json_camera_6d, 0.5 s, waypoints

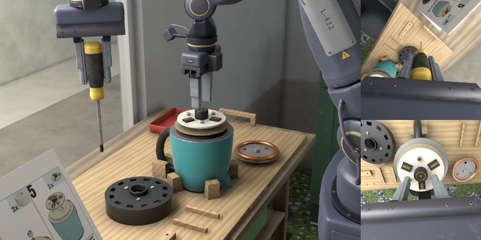R 49 -47 1247, 2 93 37, 48 -33 81, 44. L -145 -76 924, 3 93 37, -99 7 -9, 29. Base. Camera 652, -2 -93 -38
{"right": {"position": [0.049, -0.047, 1.247], "rotation": [-0.877, -0.166, 0.451, 0.481, -0.332, 0.811], "gripper": 0.044}, "left": {"position": [-0.145, -0.076, 0.924], "rotation": [0.109, 0.362, -0.926, -0.994, 0.067, -0.091], "gripper": 0.029}, "base": [0.000, 0.000, 0.000]}

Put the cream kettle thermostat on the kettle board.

{"right": {"position": [0.049, -0.025, 1.255], "rotation": [-0.872, -0.166, 0.460, 0.489, -0.335, 0.805], "gripper": 0.044}, "left": {"position": [-0.146, -0.076, 0.923], "rotation": [0.109, 0.361, -0.926, -0.994, 0.066, -0.092], "gripper": 0.000}, "base": [0.000, 0.000, 0.000]}
